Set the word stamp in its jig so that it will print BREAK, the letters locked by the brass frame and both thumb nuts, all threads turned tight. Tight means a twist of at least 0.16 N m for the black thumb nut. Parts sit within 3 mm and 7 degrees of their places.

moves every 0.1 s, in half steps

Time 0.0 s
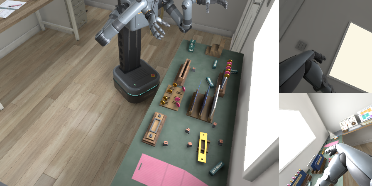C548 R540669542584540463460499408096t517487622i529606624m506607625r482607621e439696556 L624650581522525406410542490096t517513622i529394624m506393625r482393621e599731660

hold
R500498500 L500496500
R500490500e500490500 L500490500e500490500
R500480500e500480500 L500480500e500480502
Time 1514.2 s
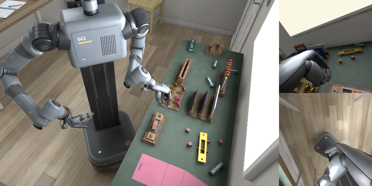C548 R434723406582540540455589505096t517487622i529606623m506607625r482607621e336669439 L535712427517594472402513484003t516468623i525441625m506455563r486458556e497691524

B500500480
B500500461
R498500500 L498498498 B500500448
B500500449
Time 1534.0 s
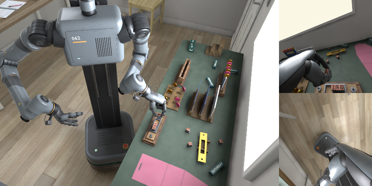C548 R420723408588540525456589513096t517487622i529606623m506607625r482607621e330670459 L527712410513594470401513497003t517468623i525441625m506455563r486458556e503692511

L503496493
L505496478
L506500472
L507502476498500500500
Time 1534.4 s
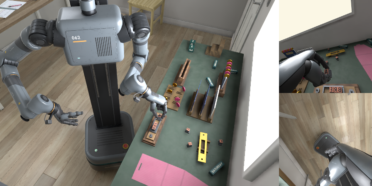C548 R420723409588540525456589513096t517487622i529606623m506607625r482607621e330670459 L527711407513594470401513497003t517468623i525441625m506455563r486458556e503694507

L506502488
L502498498
hold
hold
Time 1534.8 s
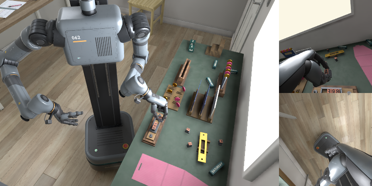C548 R420723409588540525456589513096t517487622i529606623m506607625r482607621e330670459 L528711405513594469401513497003t517468623i525441625m506455563r486458556e503694506

B499500500
B490500500
B475500500
B463500500
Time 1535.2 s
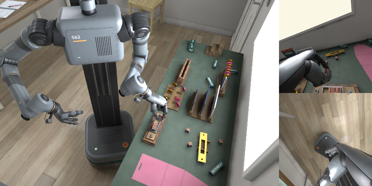C548 R420723412588540525456589513096t517487622i529606623m506607625r482607621e329670464 L528712409513594470401513497003t517468623i525441625m506455563r486458556e502694510

B461500500
B470500500
B485500500
hold
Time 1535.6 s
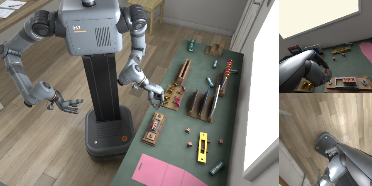C548 R417722428588540525456589512096t517487622i529606623m506607625r482607621e327669477 L525711425513594468401513497003t517468623i525441625m506455563r486458556e500694523

hold
hold
L499498506
hold
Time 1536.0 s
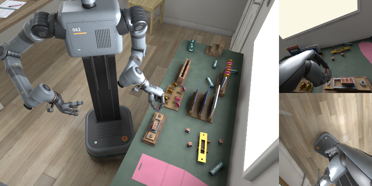C548 R417723426588540525456589513096t517487622i529606623m506607625r482607621e327670476 L525712423513594469401513497003t517468623i525441625m506455563r486458556e500694523

hold
hold
hold
hold
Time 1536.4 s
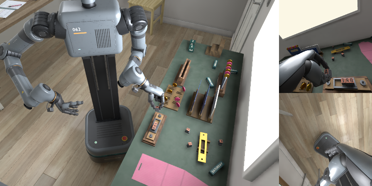C548 R417723426588540525456589513096t517487622i529606623m506607625r482607621e327670476 L525712422513594469401513497003t517468623i525441625m506455563r486458556e500694523

L499496513
L497496523502500500500
L496500526
L497502523
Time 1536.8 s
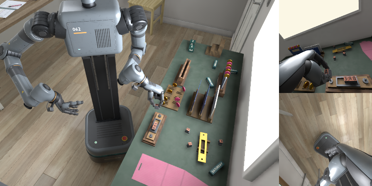C548 R417723426588540525456589513096t517487622i529606623m506607625r482607621e327670476 L524711427513594470401513497003t517468623i525441625m506455563r486458556e499693527

L499502515
hold
L500500500
hold
B501500500
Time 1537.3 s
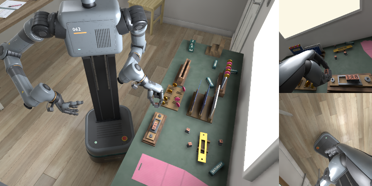C548 R417723426588540525456589513096t517487622i529606623m506607625r482607621e327670476 L524712428513594470401513497003t517468623i525441625m506455563r486458556e499692529

B510500500
B524500500
L501502494500498500500 B536500500
B539500500
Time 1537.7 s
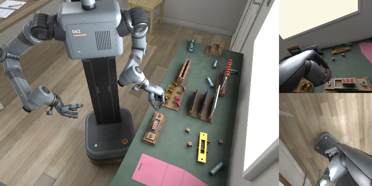C548 R419723418588540525456589512096t517487622i529606623m506607625r482607621e328669467 L526711420514594469401513497003t517468623i525441625m506455563r486458556e500692520

L500504492502500500500 B531500500
B516500500
hold
hold
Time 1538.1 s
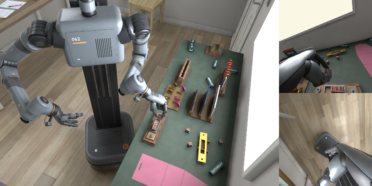C548 R420723408588540525456589513096t517487622i529606623m506607625r482607621e330670458 L527712410514594470401513497003t517468623i525441625m506455563r486458556e502692511

hold
hold
L503502493500500500500
hold
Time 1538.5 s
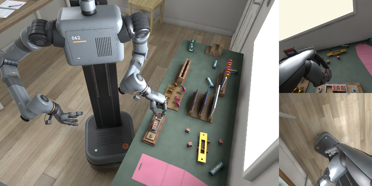C548 R420723408588540525456589513096t517487622i529606623m506607625r482607621e330670459 L527712411514594470401513497003t517468623i525441625m506455563r486458556e502692512

hold
hold
hold
L503500485e509508484
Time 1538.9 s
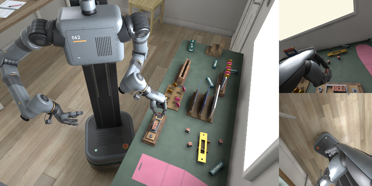C548 R420723409588540525456589513096t517487622i529606623m506607625r482607621e330670459 L527711411514594469401513497003t517468623i525441625m506455563r486458556e502692512

L505498476502500502500e516514470
L506498474500500502500e513514468
L504502474498500500500
L503502485
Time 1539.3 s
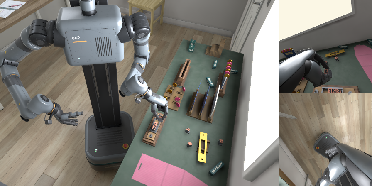C548 R420723409588540525456589513096t517487622i529606623m506607625r482607621e330670459 L528712406513594469401513496003t517468623i525441625m506455563r486458556e504694505

hold
L500500500
hold
B499500500
B490500500
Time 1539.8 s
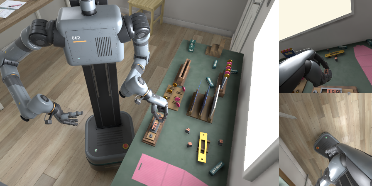C548 R420723409588540525456589513096t517487622i529606623m506607625r482607621e330670459 L529712405513594469401513496003t517468623i525441625m506455563r486458556e504695505

B475500500
B463500500
B461500500
B469500500
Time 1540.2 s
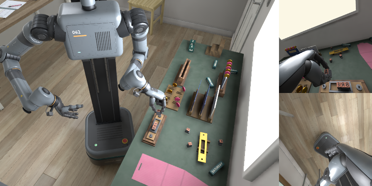C548 R418723423588540525456589512096t517487622i529606623m506607625r482607621e327670472 L526711419513594469401513496003t517468623i525441625m506455563r486458556e502695518

B485500500
hold
hold
hold
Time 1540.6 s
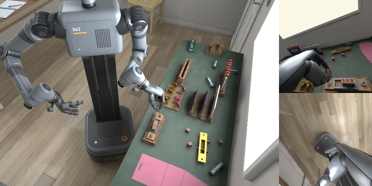C548 R417723425588540525456589513096t517487622i529606623m506607625r482607621e327670476 L526712422513594470401513497003t517468623i525441625m506455563r486458556e501695522

hold
hold
hold
hold
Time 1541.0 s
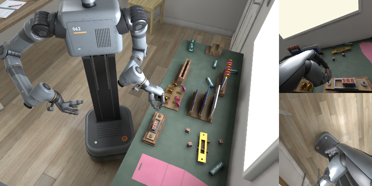C548 R417723426588540525456589513096t517487622i529606623m506607625r482607621e327670476 L525711423513594469401513496003t517468623i525441625m506455563r486458556e501695522

L499500506
L497496521502500500500
L496498528
L496502526
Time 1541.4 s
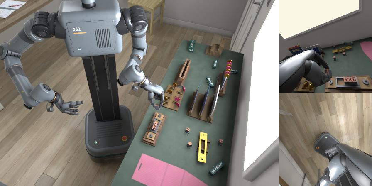C548 R417723426588540525456589513096t517487622i529606623m506607625r482607621e327670476 L525711426514594470401513497003t517468623i525441625m506455563r486458556e501693526

L497504515
hold
hold
hold
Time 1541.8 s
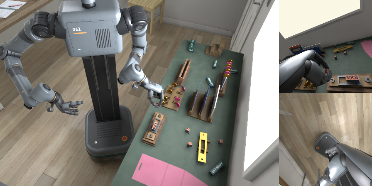C548 R417723426588540525456589513096t517487622i529606623m506607625r482607621e327670476 L525712428513594470401513497003t517468623i525441625m506455563r486458556e501692528

B501500500
B510500500
B525500500
B537500500
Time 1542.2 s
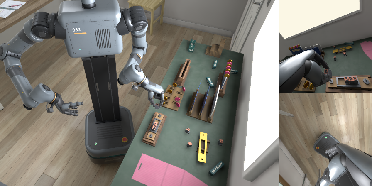C548 R418722423588540525456589512096t517487622i529606623m506607625r482607621e327670471 L525711425514594469401513496003t517468623i525441625m506455563r486458556e502692523

B539500500
B530500500
B515500500
hold
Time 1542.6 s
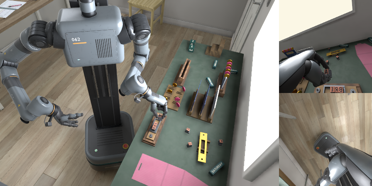C548 R421723407588540526456589513096t517487622i529606623m506607625r482607621e330670458 L528713408513595471401513497003t517468623i525441625m506455563r486458556e504692510

hold
hold
L501502494500500500500
hold
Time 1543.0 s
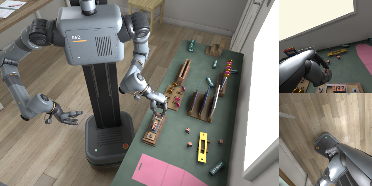C548 R420723409588540525456589513096t517487622i529606623m506607625r482607621e330670459 L528712411513594470401513497003t517468623i525441625m506455563r486458556e504692511

hold
hold
hold
hold
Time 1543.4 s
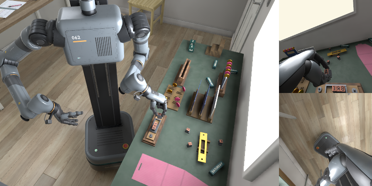C548 R420723409588540525456589513096t517487622i529606623m506607625r482607621e330670459 L528712411513594470401513496003t517468623i525441625m506455563r486458556e504692511

L488498491500504500500
L474498483500510502500
L469500482500512502500
L470502484498512500500
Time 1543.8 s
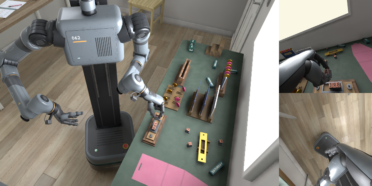C548 R420723409588540525456589513096t517487622i529606623m506607625r482607621e330670459 L523712408511595470401512502003t517468623i525441625m506455563r486458556e503693509

L483500489
L495500497
hold
hold
B500500501
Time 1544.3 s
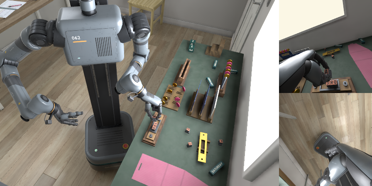C548 R420723409588540525456589513096t517487622i529606623m506607625r482607621e330670459 L521712407510594468401512505003t517468623i525441625m506455563r486458556e503693509

B500500511
B500500529
R502500500 B500500546
B500500553
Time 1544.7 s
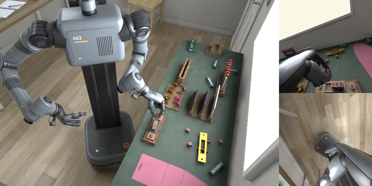C548 R426723407586540532456589509096t517487622i529606623m506607625r482607621e332670450 L526712413513594469401512498003t517468623i525441625m506455563r486458556e501693513

L502500502 B500500547
B500500532
hold
L498500498
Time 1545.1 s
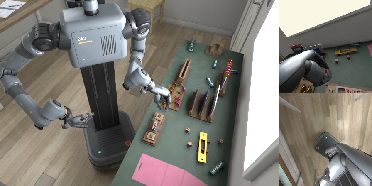C548 R434723406582540541455589505096t517487622i529606623m506607625r482607621e336670439 L533712423515594471402512487003t517468623i525441625m506455563r486458556e498693520

hold
hold
hold
hold
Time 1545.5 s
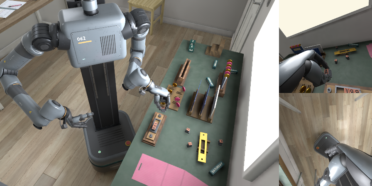C548 R434723406583540540455589505096t517487622i529606623m506607625r482607621e336670440 L533712422515594471402512488003t517468623i525441625m506455563r486458556e498693519

hold
L504498509500498500500
L507496521502496500500
L510498526502494500500
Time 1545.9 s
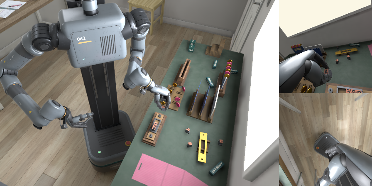C548 R433723406583540540455589505096t517487622i529606623m506607625r482607621e336670440 L533711424516594471402512487003t517468623i525441625m506455563r486458556e498692521

L510502524500494498500
L506502515500496498500
hold
hold
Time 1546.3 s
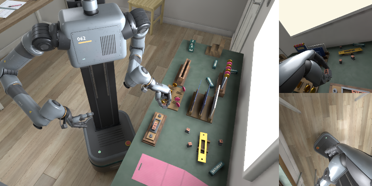C548 R434723406583540540455589505096t517487622i529606623m506607625r482607621e336670440 L535712427517594472402513483003t517468623i525441625m506455563r486458556e497691524

hold
B500500495
B500500480
B500500461
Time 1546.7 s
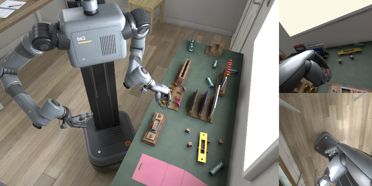C548 R432723406583540538455589506096t517487622i529606623m506607625r482607621e335670442 L534712425517594471402513485003t517468623i525441625m506455563r486458556e498691522

R498500500 L498500498 B500500449
B500500449
R498500500 B500500460
B500500478
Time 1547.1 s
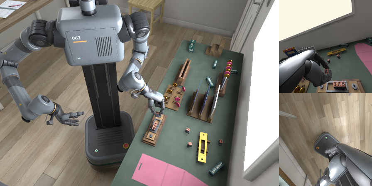C548 R420723409588540526456589512096t517487622i529606623m506607625r482607621e330670458 L524712412513594469401513500003t517468623i525441625m506455563r486458556e503691513

hold
R504500499 L502500502
hold
hold
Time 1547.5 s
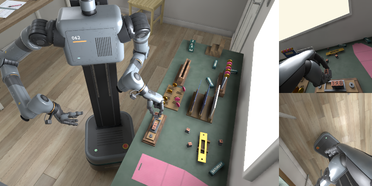C548 R420723409588540525456589513096t517487622i529606623m506607625r482607621e330670459 L523712412512594469401513501003t517468623i525441625m506455563r486458556e503691513

hold
hold
L502500498
L506498488
